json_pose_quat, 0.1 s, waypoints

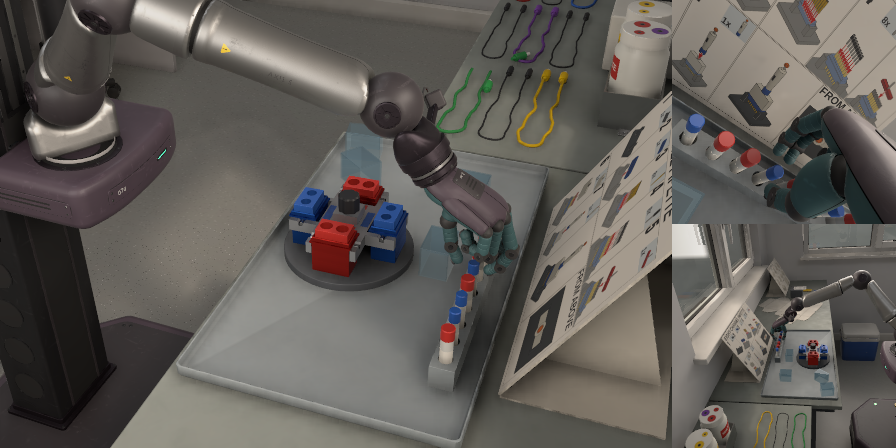R 722 -80 94, 0 0 -100, 100 1 0, 29, tips 15 25 124, 24 70 125, 6 69 125, -10 40 66, -21 39 60. Base. Camera 882 -968 778, -30 76 -58, 93 36 -1
{"arm": {"position": [0.722, -0.080, 0.094], "rotation": [0.000, -0.703, -0.712, 0.001], "gripper": 0.029, "thumb": [0.015, 0.025, 0.124], "index": [0.024, 0.070, 0.125], "middle": [0.006, 0.069, 0.125], "ring": [-0.010, 0.040, 0.066], "little": [-0.021, 0.039, 0.060]}, "base": [0.000, 0.000, 0.000]}

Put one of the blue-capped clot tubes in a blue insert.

{"arm": {"position": [0.723, -0.081, 0.088], "rotation": [-0.001, -0.703, -0.712, 0.000], "gripper": 0.016, "thumb": [0.015, 0.032, 0.124], "index": [0.024, 0.063, 0.125], "middle": [0.006, 0.060, 0.125], "little": [-0.021, 0.039, 0.059]}, "base": [0.000, 0.001, 0.000]}
